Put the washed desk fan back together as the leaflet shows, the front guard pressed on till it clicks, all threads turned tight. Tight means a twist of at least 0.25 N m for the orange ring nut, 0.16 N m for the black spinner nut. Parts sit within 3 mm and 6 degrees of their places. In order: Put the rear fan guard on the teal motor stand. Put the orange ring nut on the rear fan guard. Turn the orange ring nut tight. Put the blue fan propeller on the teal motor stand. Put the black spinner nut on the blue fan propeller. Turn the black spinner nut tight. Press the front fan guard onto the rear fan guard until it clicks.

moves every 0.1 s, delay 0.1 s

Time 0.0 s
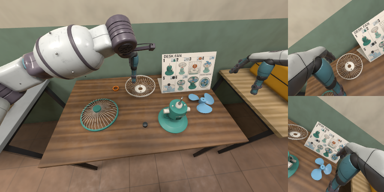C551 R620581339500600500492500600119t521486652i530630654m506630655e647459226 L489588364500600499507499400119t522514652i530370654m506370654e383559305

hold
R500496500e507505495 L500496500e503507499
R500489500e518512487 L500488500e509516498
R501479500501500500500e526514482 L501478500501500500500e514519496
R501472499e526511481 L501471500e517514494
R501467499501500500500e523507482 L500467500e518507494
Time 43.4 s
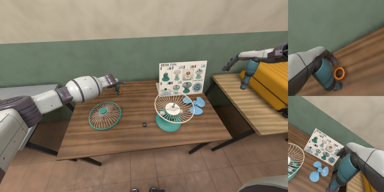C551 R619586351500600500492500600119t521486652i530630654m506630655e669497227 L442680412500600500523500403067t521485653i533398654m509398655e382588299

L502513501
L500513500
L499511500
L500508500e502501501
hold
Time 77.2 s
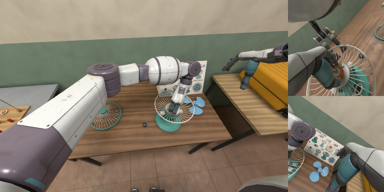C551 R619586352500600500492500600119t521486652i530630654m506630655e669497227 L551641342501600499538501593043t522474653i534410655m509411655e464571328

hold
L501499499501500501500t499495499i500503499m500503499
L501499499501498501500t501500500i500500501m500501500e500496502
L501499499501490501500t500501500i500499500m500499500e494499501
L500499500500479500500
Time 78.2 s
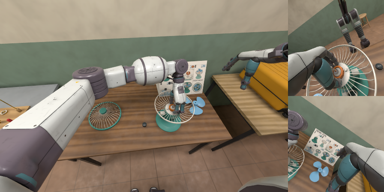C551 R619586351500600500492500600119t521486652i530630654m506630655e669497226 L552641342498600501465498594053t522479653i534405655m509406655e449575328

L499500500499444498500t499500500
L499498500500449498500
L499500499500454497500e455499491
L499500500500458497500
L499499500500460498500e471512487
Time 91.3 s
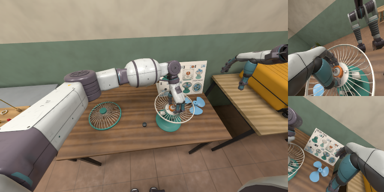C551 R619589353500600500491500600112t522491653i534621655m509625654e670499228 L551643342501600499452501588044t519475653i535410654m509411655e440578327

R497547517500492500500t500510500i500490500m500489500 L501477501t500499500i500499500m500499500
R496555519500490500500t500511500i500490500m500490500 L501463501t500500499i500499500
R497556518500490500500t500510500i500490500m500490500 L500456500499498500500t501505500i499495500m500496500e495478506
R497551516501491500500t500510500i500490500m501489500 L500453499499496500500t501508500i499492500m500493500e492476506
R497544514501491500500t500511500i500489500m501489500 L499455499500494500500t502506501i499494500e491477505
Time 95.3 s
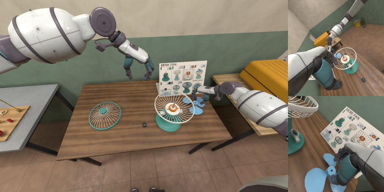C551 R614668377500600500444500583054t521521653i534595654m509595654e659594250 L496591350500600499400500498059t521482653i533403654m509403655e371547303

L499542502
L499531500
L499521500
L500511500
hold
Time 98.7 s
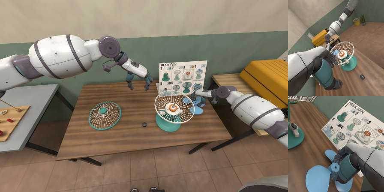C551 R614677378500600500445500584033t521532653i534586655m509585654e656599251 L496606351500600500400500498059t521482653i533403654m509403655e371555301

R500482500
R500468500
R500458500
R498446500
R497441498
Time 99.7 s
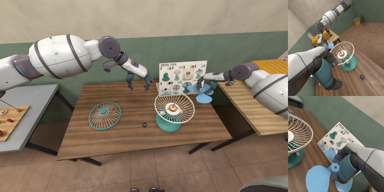C551 R609631376501600500445500584033t521532653i534585655m509585654e666578250 L496606351500600500400500498059t521482653i533403654m509403655e371555301

R483459490500499500500
R480466489
R478470488
R474476485
R471480483
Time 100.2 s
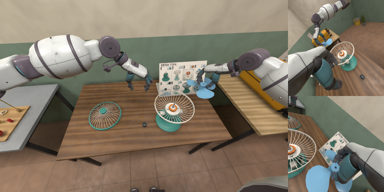C551 R600615371501600501445500583033t521532653i534585655m509585654e668573250 L496606351500600500400500498059t521482653i533403654m509403655e371555301

R466486480
R462489478
R455492473
R449494470
R446496468
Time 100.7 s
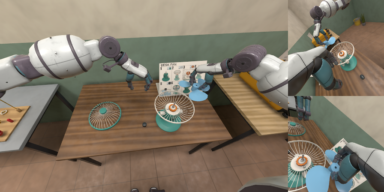C551 R581609359501600501445500583033t521532653i534585655m509585654e668573251 L496606351500600500400500498059t521482653i533403654m509403655e371555301

R447497469
R452498472
R458501476
R467504481
R474508485
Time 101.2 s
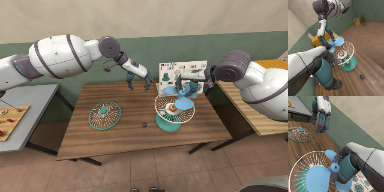C551 R556609344501600501445500583033t521532653i534585655m509585654e661585259 L496606351500600500400500498059t521482653i533403654m509403655e371555301

R484510490
R491510494499499501500
R497506498
hold
R500500500500500500500t503517496i498489497m500492497
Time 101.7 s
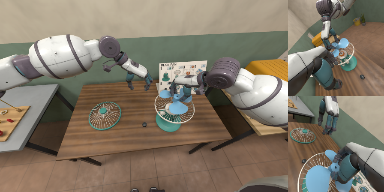C551 R551612342500600500444500583033t521532653i534585655m509585654e659588260 L496606351500600500400500498059t521482653i533403654m509403655e371555301

hold
R500500500
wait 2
R500501500
R500502501
R500503501
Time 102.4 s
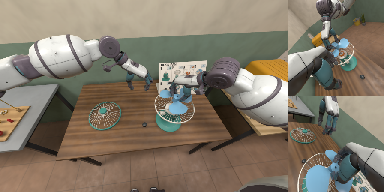C551 R551613342500600500444500583033t522532653i534585655m509585654e659588259 L496606351500600500400500498059t521482653i533403654m509403655e371555301

R501504501501500501500
R501506501
R501506500501500501500
R501506500
R501506500
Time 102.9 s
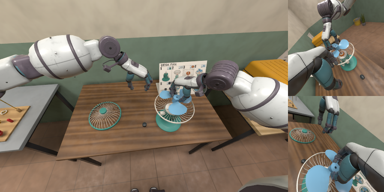C551 R551615342499600501444499583033t522532653i534585655m509585654e659589257 L496606351500600500400500498059t521482653i533403654m509403655e371555301

R500506501
R500505500
R500505500
R500506500
R500506500
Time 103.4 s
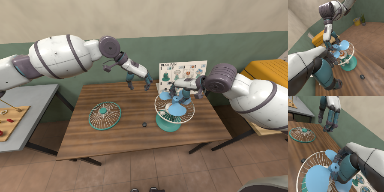C551 R552618342499600501444499583033t522532653i534585654m509585654e659589256 L496606351500600500400500498059t521482653i533403654m509403655e371555301

R500506500
R500506500
R500506500
R500506500
R500506500
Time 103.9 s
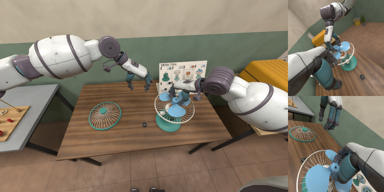C551 R552621342499600501444499583033t522532653i534585654m509585654e659590255 L496606351500600500400500498059t521482653i533403654m509403655e371555301

R500506500
R500506500
R500506500
R500506500
R500506500
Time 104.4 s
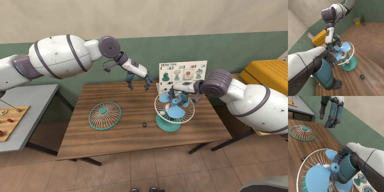C551 R552625342499600501444498583033t522532653i534585655m509585654e659591254 L496606351500600500400500498059t521482653i533403654m509403655e371555301

R500506500
R500506500
R500505500
R500506500
R500506500
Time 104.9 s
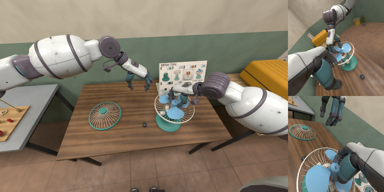C551 R552627342499600501444499583033t522532653i534585655m509585654e659592254 L496606351500600500400500498059t521482653i533403654m509403655e371555301

R500506500
R500504500
R500503500
Rt501517496
hold
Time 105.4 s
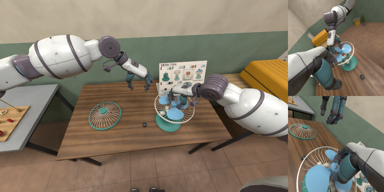C551 R552629342499600501444498583033t522532653i534585654m509585654e659593253 L496606351500600500400500498059t521482653i533403654m509403655e371555302

R500500500
hold
hold
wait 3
Rt501511498i499493499m500495499 L501507498500496500500t500497500i500502500m500503500
R500499500t500503500i500498500m500499500 L502515495500492500500t500495500i500505500m500505500
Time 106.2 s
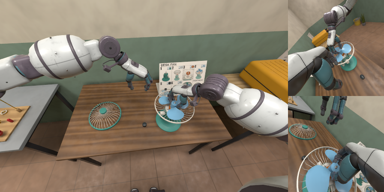C551 R552629342499600501444498583033t521532653i534585654m509585654e659593253 L496606351500600500400500498059t521482653i533403654m509403655e371555301

R500492500t500499500i500501500m500501500 L503525492500485500500
R500484500 L504530491500480500500t501491499i500504500m500504499
R501477500i500501500m500501500 L504535488500474500500t500499500i500501500m500501500
R503476499t500500499i500501500 L505538486500470500500
R509476498t500497500i500504500m500504500 L505539486501467499500
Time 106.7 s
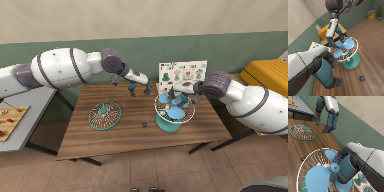C551 R552624342499600501444498583037t521530653i534587655m509586654e659591254 L498618347499600499404499471045t522474653i533408654m509409654e368559298

R516478496t500492500i500507500m500508500 L506538487501466499500t500501500
R527476493t500491500i500507500m500508500 L505537487501466500500
R535476490t500494500 L506536488501467500500e513540496
R535479490 L505529490502473500500
R529484491 L504523492502481500500
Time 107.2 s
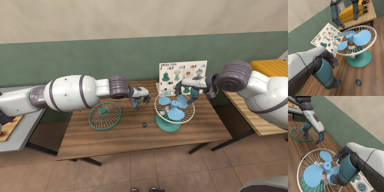C551 R562612339499600501444498583053t521522653i534595655m509595654e668575248 L500637341500600498436499424048t521476653i533408655m509408655e370576294

R524488493 L502519494501485501500
R523488494 L502519495500486501500
R524488494e507410482 L503520495500487500500
R526487493e501408482 L503522494501489500500
R528487492e497420478 L503523493501490501500e511519498
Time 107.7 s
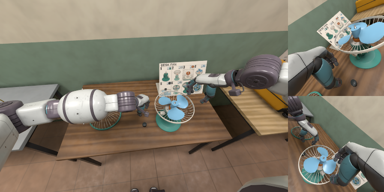C551 R574606335499600501444499583054t521521653i534595655m509595654e675540238 L501647338501600499460499408048t521476653i533408655m509408655e376589293

R529488491e494440475 L503524492500491501500e511519498
R534485490e491442470 L503527492501493501500e510518496
R542483488499501500500e487440465 L505537489e508522492
R550479486e484443459 L504540489e506521490
R553477484 L503536491500500500500e505517490
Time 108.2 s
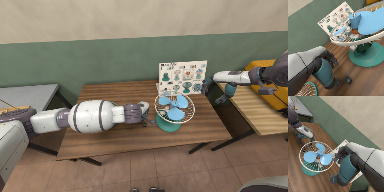C551 R591598330499600501444499583054t521521653i534595655m509595654e672506224 L503661333500600500472500404048t521476653i533408655m509408655e381598290

R553478484 L502529493e504514492
R550480485 L502520496
R545483487e496504464 L502512498
R536487490e499510471 L501506500
R527490492 L500502500
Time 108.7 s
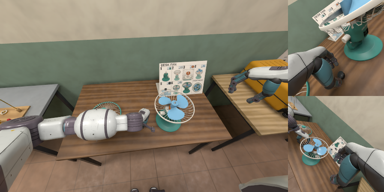C551 R618587323499600501445498583054t521521653i534595655m509595654e666496199 L504674331500600500472500404048t521476653i533408655m509408655e383605287

R518494494
R511495497
hold
R501500500
hold
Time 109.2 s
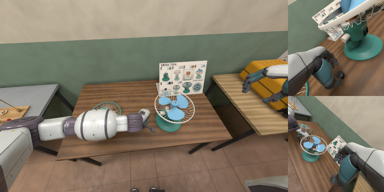C551 R625584320499600501445499583054t521521653i534595655m509595654e666497195 L504674330500600500472500404048t521476653i533408655m509408655e383605287

hold
hold
L500503500
L500507501
L499512502
L499514502
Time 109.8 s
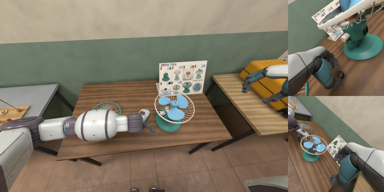C551 R625584320499600500445499583054t521521653i534595655m509595654e666497195 L504676331500600500472500404048t521476653i533408655m509408655e383606286

L499515501
L499515501e501503498
L499514500e501502498
L500512500
L500510500
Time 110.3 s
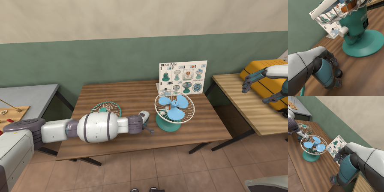C551 R625584320499600500445499583054t521521653i534595655m509595654e666497195 L504682331500600500472500404048t521476653i533408655m509408655e384607285

L500507500
hold
L499504500
hold
hold
L499504500m500499500
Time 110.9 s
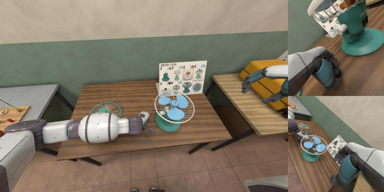C551 R625585320499600500445499583054t521521653i534595655m509595654e666497196 L504685331500600499472499404048t521477653i534408654m509408654e384608285

hold
Li501500500
Lt501499500
hold
L499503500501500500500t500496500i500503500m500503500
L499500500t500493500i500507500m500507500
L499498500502500500500t500490500i500510500m500510500
Lt500488500i500510500m500511500
Lt500489500i500510500m500511500
Lt500492500i500505500m500505500
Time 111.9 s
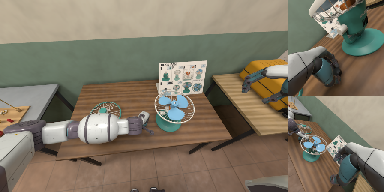C551 R625584320499600500445499583054t521521653i534595655m509595654e666497195 L504684331500600501472501404027t521466653i534419655m509420655e384609284

Lt500500499i499501499m500500499
Lt501494497i499504498m500502498
Lt502488496i498507498m500506497
Lt502483496i499508498m499507498
Li499508498
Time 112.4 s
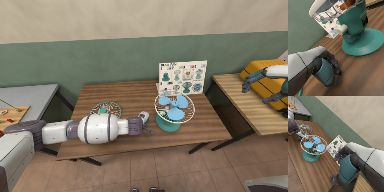C551 R625584320499600500445499583054t521521653i534595655m509595654e666497195 L504684331500600501472501404023t521465653i534420654m509422654e384609284

Li499509498
L500495500t502486496
L501487500
L501473500e497489508
L501461500e496483511
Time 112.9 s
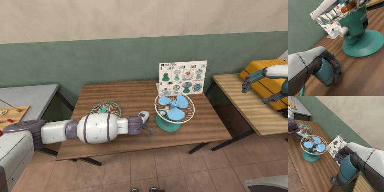C551 R625584320499600500445499583054t521521653i534595655m509595654e666497195 L504681331500600501472501404022t521464653i534419655m508423654e383608285

L500448501e495479514
L501440501e496477515
L502436500e498476518
L503433501e501474520
L504434501499499501500e504474522
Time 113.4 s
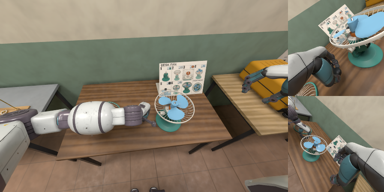C551 R625584320499600500445500583054t521521653i534595655m509595654e666497195 L504650331501600502472502404022t521464653i534420655m508423654e381596293

L506434502e508472524
L508434502e511472526
L510436502e514472527
L512441502e517474527
L515449504e520476525
